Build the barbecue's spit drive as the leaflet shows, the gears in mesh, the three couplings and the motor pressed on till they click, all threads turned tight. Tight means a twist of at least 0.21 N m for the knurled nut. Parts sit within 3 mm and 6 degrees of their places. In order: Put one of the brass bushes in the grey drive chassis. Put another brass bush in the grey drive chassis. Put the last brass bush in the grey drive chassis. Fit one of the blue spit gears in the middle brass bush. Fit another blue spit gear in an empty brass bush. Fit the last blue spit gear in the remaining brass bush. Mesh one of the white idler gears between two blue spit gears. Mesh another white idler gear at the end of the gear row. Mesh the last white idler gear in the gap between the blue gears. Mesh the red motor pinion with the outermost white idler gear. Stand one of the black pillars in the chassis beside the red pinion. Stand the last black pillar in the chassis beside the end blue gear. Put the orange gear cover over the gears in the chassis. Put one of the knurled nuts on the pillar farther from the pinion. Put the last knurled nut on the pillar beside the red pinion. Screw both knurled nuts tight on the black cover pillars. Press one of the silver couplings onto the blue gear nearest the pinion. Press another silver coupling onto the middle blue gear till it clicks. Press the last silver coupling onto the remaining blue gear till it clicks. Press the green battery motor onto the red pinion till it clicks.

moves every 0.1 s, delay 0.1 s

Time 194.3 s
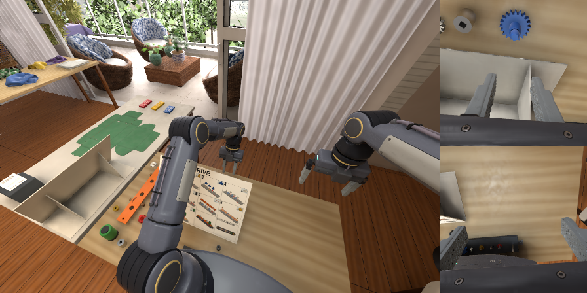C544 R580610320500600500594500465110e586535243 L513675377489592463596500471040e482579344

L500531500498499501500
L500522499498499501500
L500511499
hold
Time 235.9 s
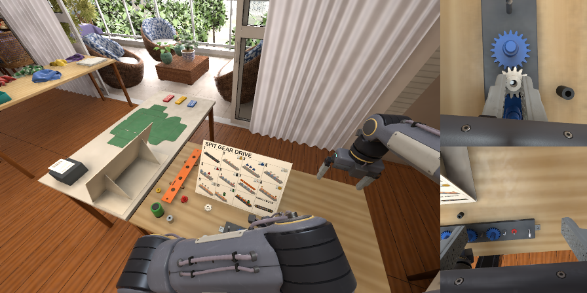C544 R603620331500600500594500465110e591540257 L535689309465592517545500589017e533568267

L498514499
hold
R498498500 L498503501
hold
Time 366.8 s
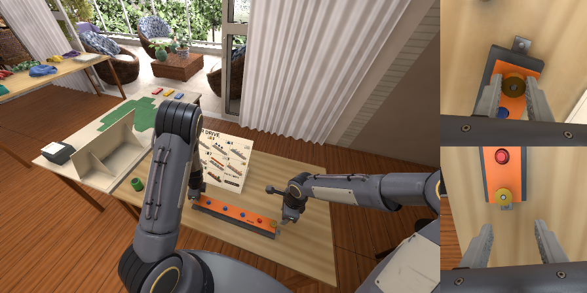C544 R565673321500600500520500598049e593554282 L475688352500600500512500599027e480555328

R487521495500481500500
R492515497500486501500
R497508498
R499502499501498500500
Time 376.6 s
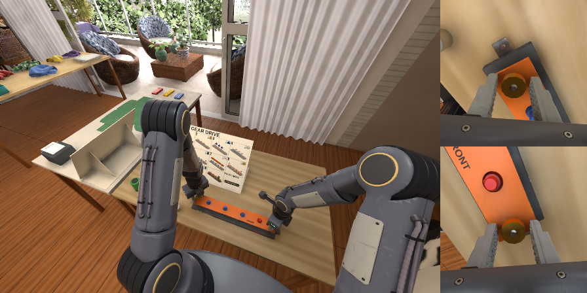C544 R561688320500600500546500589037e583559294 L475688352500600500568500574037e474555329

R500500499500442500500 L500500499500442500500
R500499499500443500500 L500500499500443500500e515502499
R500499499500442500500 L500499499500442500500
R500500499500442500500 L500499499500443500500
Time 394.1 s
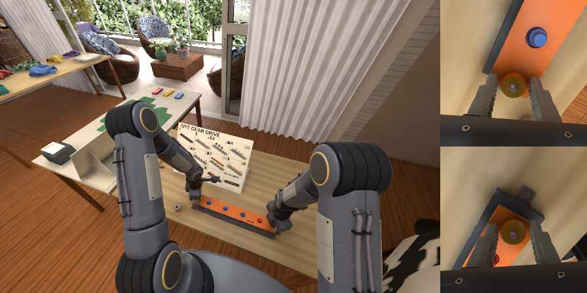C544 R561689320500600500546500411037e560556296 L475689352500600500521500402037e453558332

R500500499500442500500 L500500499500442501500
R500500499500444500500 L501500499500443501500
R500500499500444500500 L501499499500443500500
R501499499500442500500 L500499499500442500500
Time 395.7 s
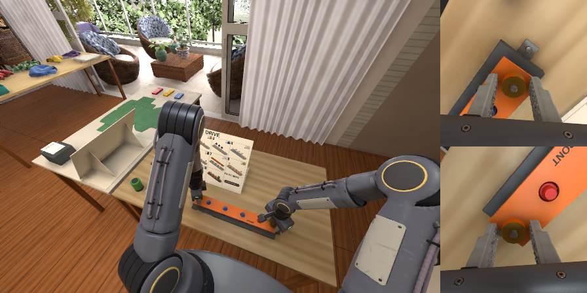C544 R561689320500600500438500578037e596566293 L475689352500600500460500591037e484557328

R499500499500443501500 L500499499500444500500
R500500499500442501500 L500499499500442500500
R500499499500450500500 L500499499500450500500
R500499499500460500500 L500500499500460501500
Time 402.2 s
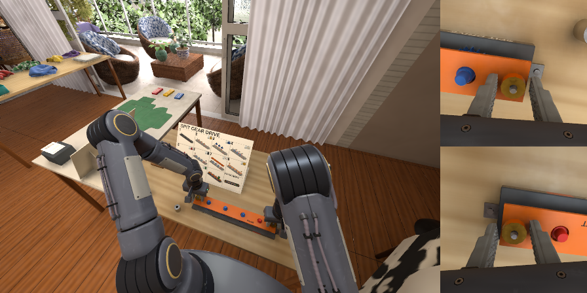C544 R561690320500600500401500512037e537560296 L475690352500600500404500529037e435566333

R500484499500499500500 L501484499500499501500
R501482498500494500500e500488488 L501481498500494500500
R503485498500487500500 L501484498500487500500
R507486498500478500500 L501485497500479500500
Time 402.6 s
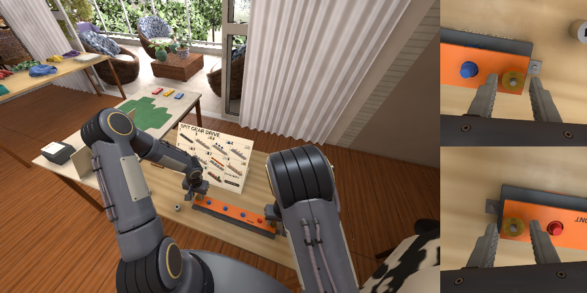C544 R561684320500600500400500506037e537555292 L475684352500600500403500523037e434562329

R511485497500471500500 L502483495500473500500
R516486495500466500500 L502482491500468500500
R519487494500463500500 L503482488500464501500
R521489494500462500500 L504482486500463501500
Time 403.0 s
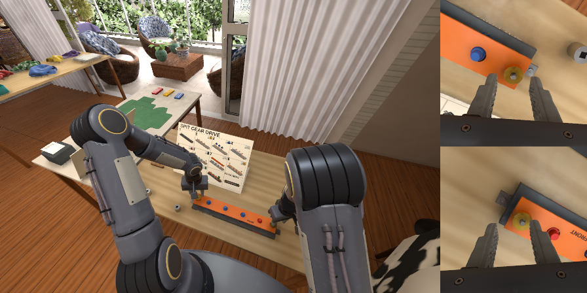C544 R566678319500600500407500464037e546550288 L476677350500600500402500483037e437555324

R522491494501462500500 L504483484500464500500
R523493494501462500500 L504485483500463500500
R523494494500462500500 L504486483500463500500
R522495494499463500500 L504487483500464500500
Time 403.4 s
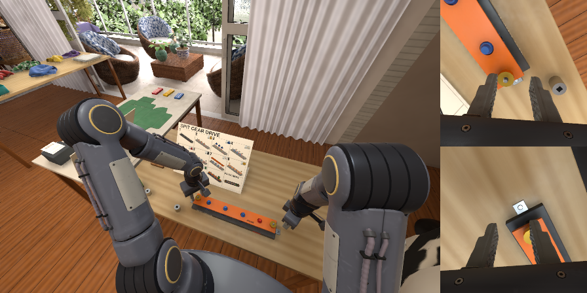C544 R575675317500600500440500420037e559546285 L478671343500600500424500435037e440548317

R522496494500462500500 L504488482500464500500
R523496494500462500500 L504489481500464500500
R524497493500462500500 L505490480500463500500
R522498494500463500500 L505491480499464500500
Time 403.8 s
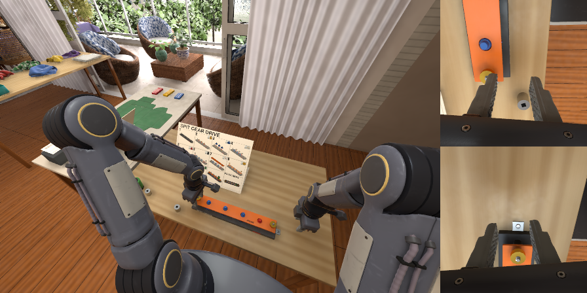C544 R584673315500600500490500400037e571545281 L479666336500600500467500406037e442543310

R522500494500463500500 L504491480499463500500
R520501494500466500500 L504492480500464500500
R518502495500471500500 L504493480500464500500
R512503496500477500500 L504495481500467500500
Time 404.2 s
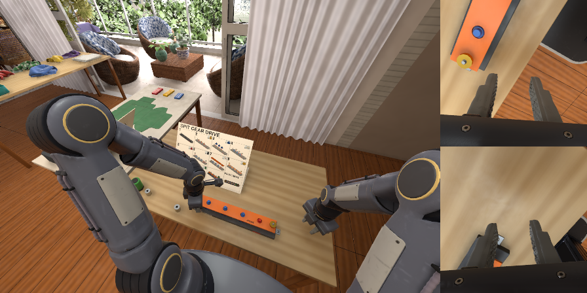C544 R593673313500600500540500408037e582546278 L481663328500600500519500402037e444539303

R507504497500484500500 L504498483499472500500
R503503498500492500500 L503500488500479500500
L501502492500485500500
L500502495500492500500
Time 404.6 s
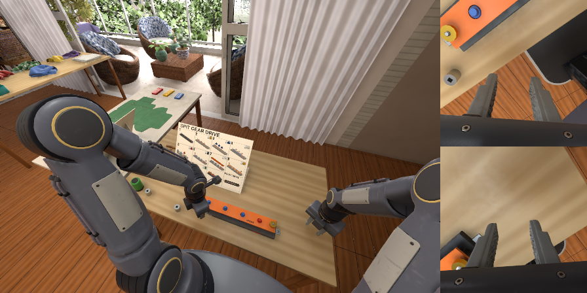C544 R596675312500600500557500418037e585547278 L482662323500600500553500415037e445538301

hold
hold
hold
B505504500
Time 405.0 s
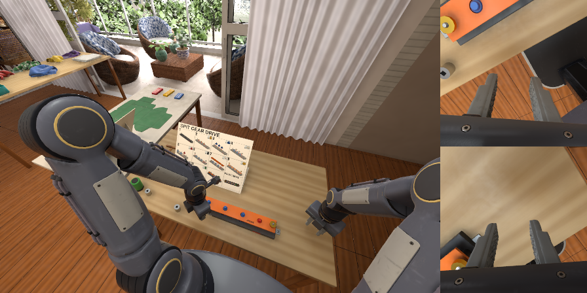C544 R596675312500600500557500418037e585547278 L482662322500600500557500418037e445538301

B513510500
B523518500
B532524500
R499500502 B540530500
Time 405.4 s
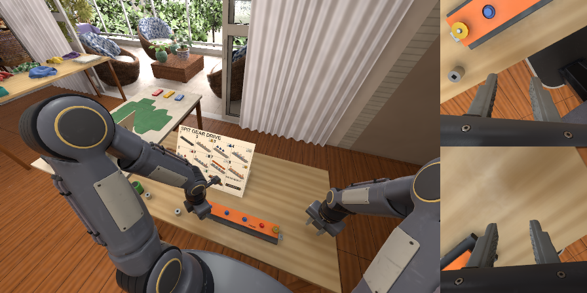C544 R596675312500600500557500418037e585547279 L482662322500600500557500418037e445538302

B546535500
B551539500
B553540500
B554541500
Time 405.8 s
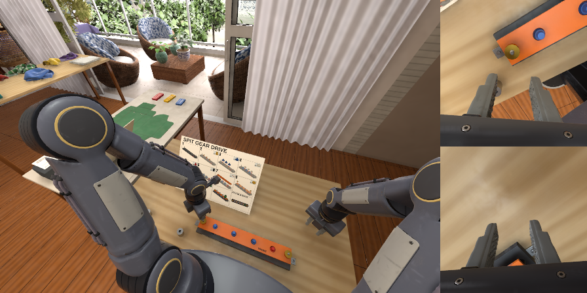C544 R596675312500600500557500418037e585547278 L482662322500600500557500418037e445538302

B552540500
B550538500
B546535500
B539530500
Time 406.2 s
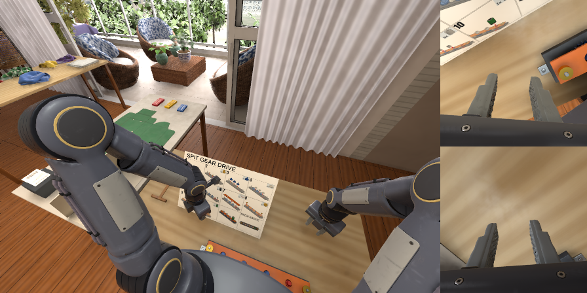C545 R596675312500600500557500418037e585547277 L482663322500600500557500418037e446538301

B532525500
B524518500
B514511500
hold
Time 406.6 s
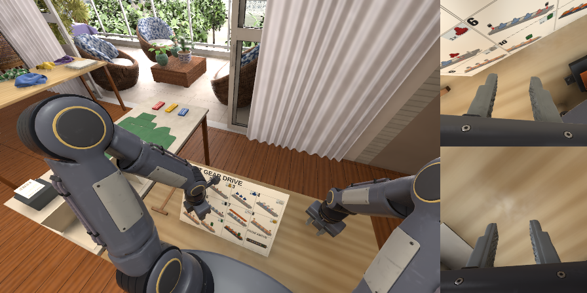C545 R596675311500600499557500418037e585546277 L482663321500600500557499418037e446538300

hold
hold
hold
L500500501
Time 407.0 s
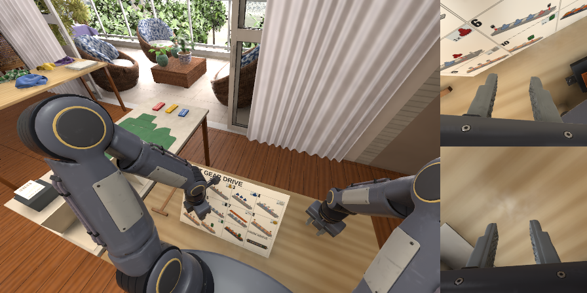C544 R596675312500600500557500418037e585547278 L482662322500600500557500418037e445538301

hold
hold
L500491499500499501511
L500481500499497501500
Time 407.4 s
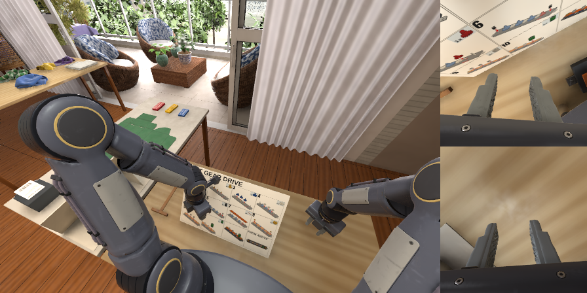C544 R596675312500600500557500418037e585547278 L482661322500600500557500418037e445537300

L500471502499496502500
L500463504498495503500
L501456510497494503500
L503453516497493503500
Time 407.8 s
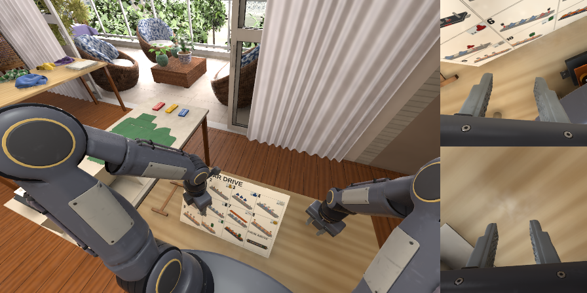C544 R596675312500600500557500418037e585547278 L483647325496600497563500422048e440535289

L505455523497492504500
L509460529497492504500
L513467536496492504500
L517475541496492504500
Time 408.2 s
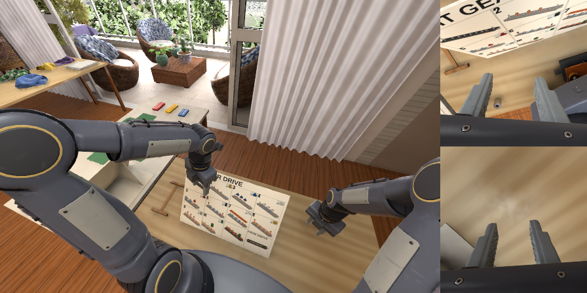C544 R596675312500600500557500418037e585547278 L486630336492599492571500430048e442535292

L522487543496492503500
L526498542497493503500
L530508540497493503500
L532516536497492503500
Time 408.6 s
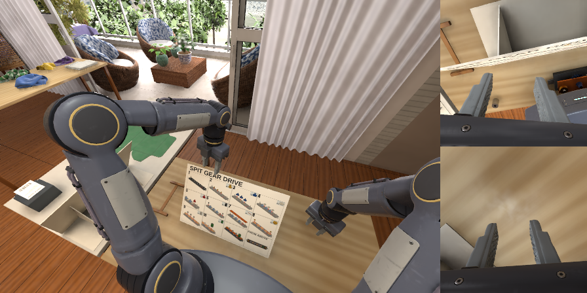C544 R596675312500600500557500418037e585547278 L497627354489598485578499438048e453540310

L532525531497492503500
L531530525497492503500
L531535521497493503500
L529539517497493502500
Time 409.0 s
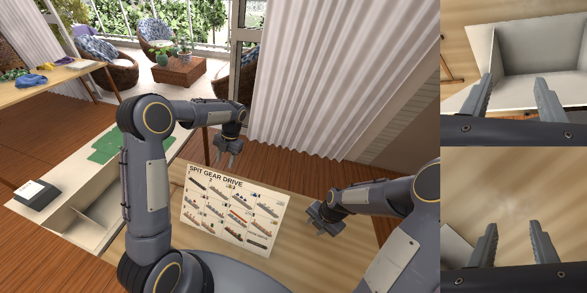C544 R596675312500600500557500418037e585547278 L510639365486597478585500447048e468551326

L527543514497492502500
L524545511497492502500
L522547508496492502500
L518548506496493502500
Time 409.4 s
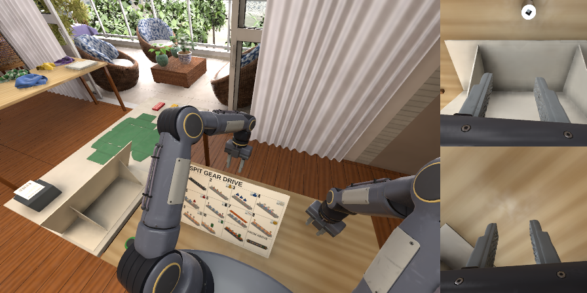C544 R596675312500600500557500418037e584547278 L521658371486595471590500457048e480566337

L514550504496493501500
L511549503497492501500
L507544502497493501500
L504539500497494501500
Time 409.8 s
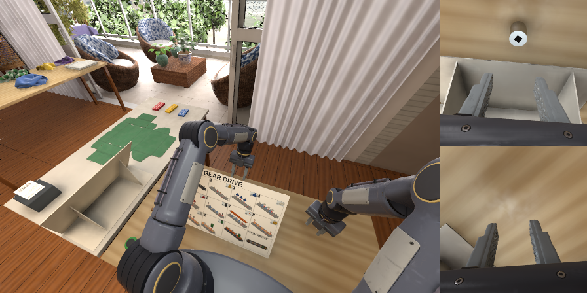C544 R596675312500600500557500418037e584546277 L526678372487592464594500467048e488583344

L502529499498496500500
L500521499499497500500
L500511499
hold
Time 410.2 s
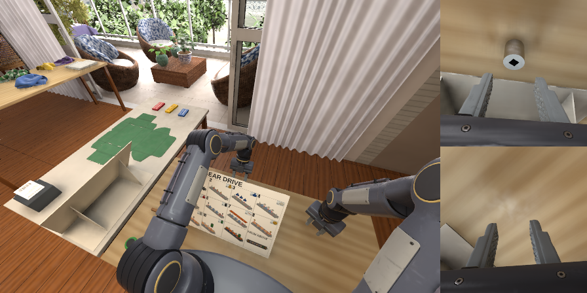C545 R596675312500600500557500418037e584546277 L526688372488591461596500471048e490591346

L500499499
hold
L499501499
L499508499
L498516499
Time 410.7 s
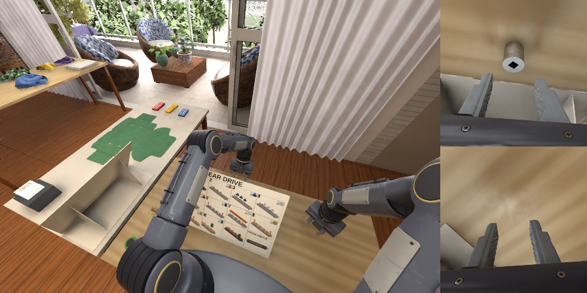C544 R596675312500600500557500418037e584547278 L527689372488591461596500471048e490591346

L498521499
L499520500
L500516500
L499510499
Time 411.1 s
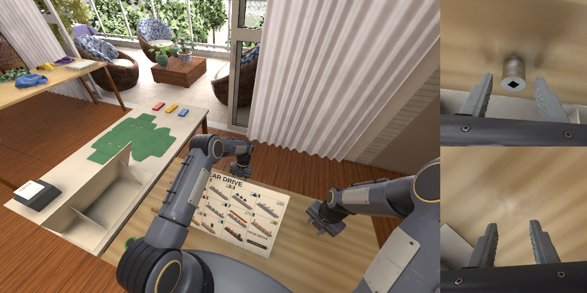C544 R596675312500600500557500418037e584547277 L526697372488591461596500471048e491597347

L499505499
hold
hold
L500499499500500500460
L500499499500500500460
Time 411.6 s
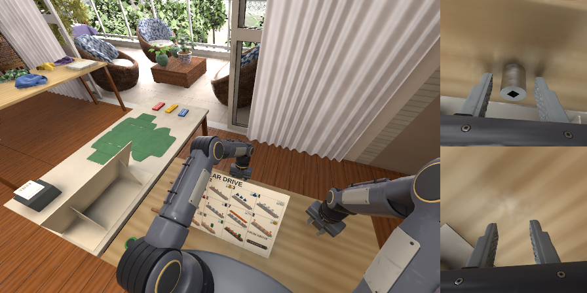C544 R596675312500600500557500418037e584547277 L526699372488591461596500471048e491598348

L500499499500500500460
L499499499
L499499499500500500467
hold
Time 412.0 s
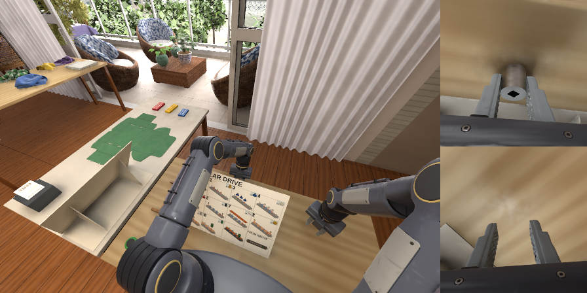C544 R596675312500600500557500418037e584547277 L526699372488591461596500471027e491598348

hold
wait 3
L499489499
L499477499
L500465500
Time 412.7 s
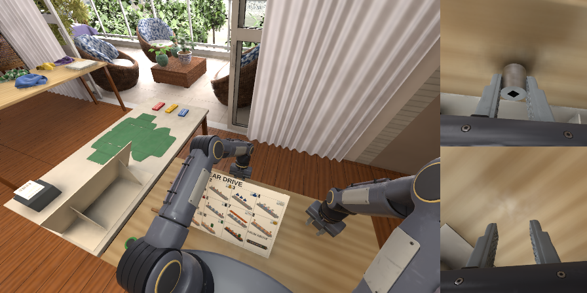C545 R596675312500600500557500418037e584546277 L526694372488591461596500471027e491595347

L500460499
L500453499e491474494
L500450499
L499446499
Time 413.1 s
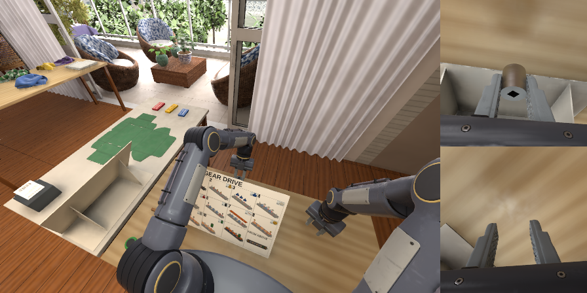C544 R596675312500600500557500418037e584546277 L526676372488591461596500471027e487583344

L499443499
L499443499
L500442499
L499443498
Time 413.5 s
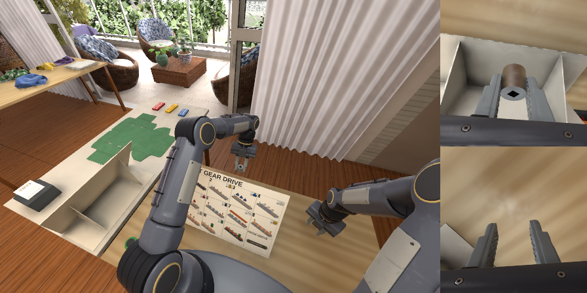C544 R596675312500600500557500418037e584546277 L526652372488591461596500471027e484571339

L499445496
L498449492
L497456486
L493467477
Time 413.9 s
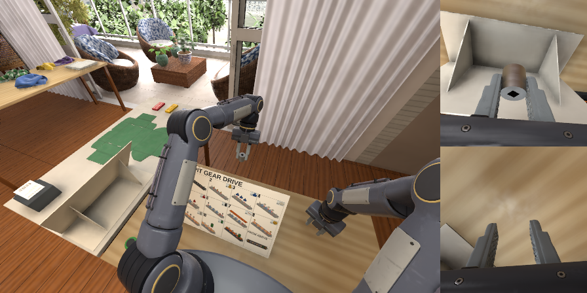C544 R596675312500600500557500418037e584546277 L526631369488591461596500471027e482562333

L490478467
L488487456
L486491448
L485495445
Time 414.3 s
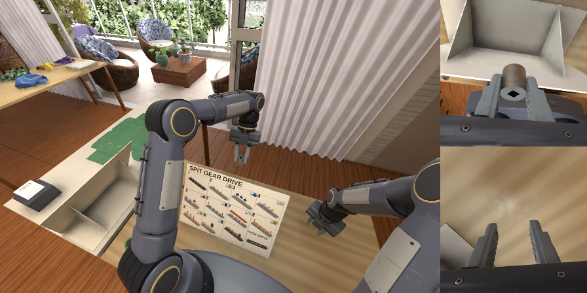C544 R596675312500600500557500418037e584546277 L521625353488591461596500471027e473550323

L485497444
L485499444
L486500444
L486501445
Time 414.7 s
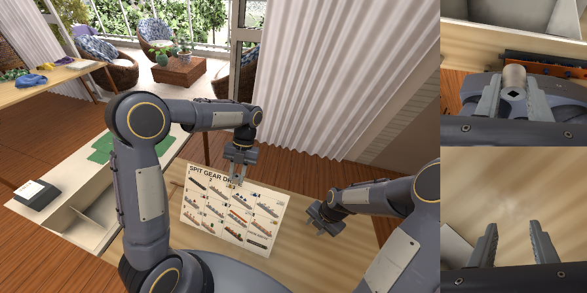C544 R596675312500600500557500418037e585547278 L515624330488591461596500471027e463540311

L486503448
L489508458
L492514468
L495525479
